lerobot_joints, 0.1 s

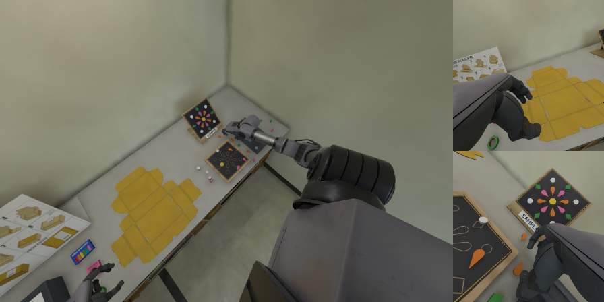R joints -9 36 83 42 -39 -8, 416 -508 809, 0 0 -100, 100 2 0, 28, tips 16 17 109, 24 76 110, 5 44 74, -11 40 66, -27 38 59. L joints -4 31 125 45 -75 16, 440 282 1013, -7 -34 -94, -98 18 1, 50, tips 15 -14 124, 23 -79 125, 5 -79 125, -11 -41 66, -27 -38 59. Torso joints 569. Base. Head -60 65. Camera 191 -53 1660, 21 -37 -90, -87 -50 0
{"right_j1.pos": -9.1, "right_j2.pos": 35.7, "right_j3.pos": 83.2, "right_j4.pos": 41.5, "right_j5.pos": -38.5, "right_j6.pos": -7.9, "right_grip.pos": 29, "right_thumb_x.pos": 15.6, "right_thumb_y.pos": 16.6, "right_thumb_z.pos": 108.7, "right_index_x.pos": 23.6, "right_index_y.pos": 76.1, "right_index_z.pos": 110.0, "right_middle_x.pos": 5.0, "right_middle_y.pos": 43.7, "right_middle_z.pos": 74.0, "right_ring_x.pos": -11.3, "right_ring_y.pos": 40.0, "right_ring_z.pos": 66.0, "right_little_x.pos": -27.0, "right_little_y.pos": 37.5, "right_little_z.pos": 59.2, "left_j1.pos": -4.5, "left_j2.pos": 31.1, "left_j3.pos": 124.6, "left_j4.pos": 45.5, "left_j5.pos": -75.1, "left_j6.pos": 16.3, "left_grip.pos": 52, "left_thumb_x.pos": 15.1, "left_thumb_y.pos": -13.9, "left_thumb_z.pos": 124.0, "left_index_x.pos": 23.4, "left_index_y.pos": -79.0, "left_index_z.pos": 125.2, "left_middle_x.pos": 5.0, "left_middle_y.pos": -79.4, "left_middle_z.pos": 124.9, "left_ring_x.pos": -11.4, "left_ring_y.pos": -40.5, "left_ring_z.pos": 65.6, "left_little_x.pos": -27.1, "left_little_y.pos": -37.7, "left_little_z.pos": 59.3, "t1.pos": 568.6, "forward.pos": 0.0, "left.pos": 0.0, "turn_left.pos": 0.0, "pan.pos": -60.2, "tilt.pos": 64.7}

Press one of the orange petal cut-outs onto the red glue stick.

{"right_j1.pos": -10.0, "right_j2.pos": 35.6, "right_j3.pos": 83.8, "right_j4.pos": 39.8, "right_j5.pos": -38.0, "right_j6.pos": -5.5, "right_grip.pos": 33, "right_thumb_x.pos": 15.6, "right_thumb_y.pos": 13.8, "right_thumb_z.pos": 109.6, "right_index_x.pos": 23.5, "right_index_y.pos": 78.6, "right_index_z.pos": 110.8, "right_middle_x.pos": 5.0, "right_middle_y.pos": 43.7, "right_middle_z.pos": 74.1, "right_ring_x.pos": -11.4, "right_ring_y.pos": 40.0, "right_ring_z.pos": 66.1, "right_little_x.pos": -27.1, "right_little_y.pos": 37.5, "right_little_z.pos": 59.3, "left_j1.pos": -4.4, "left_j2.pos": 31.1, "left_j3.pos": 124.5, "left_j4.pos": 45.5, "left_j5.pos": -75.2, "left_j6.pos": 16.3, "left_grip.pos": 52, "left_thumb_x.pos": 15.2, "left_thumb_y.pos": -14.2, "left_thumb_z.pos": 124.1, "left_index_x.pos": 23.4, "left_index_y.pos": -78.5, "left_index_z.pos": 125.3, "left_middle_x.pos": 5.0, "left_middle_y.pos": -80.0, "left_middle_z.pos": 124.9, "left_ring_x.pos": -11.5, "left_ring_y.pos": -40.5, "left_ring_z.pos": 65.1, "left_little_x.pos": -27.2, "left_little_y.pos": -37.6, "left_little_z.pos": 59.3, "t1.pos": 568.6, "forward.pos": -0.1, "left.pos": -0.2, "turn_left.pos": 0.0, "pan.pos": -60.2, "tilt.pos": 64.7}
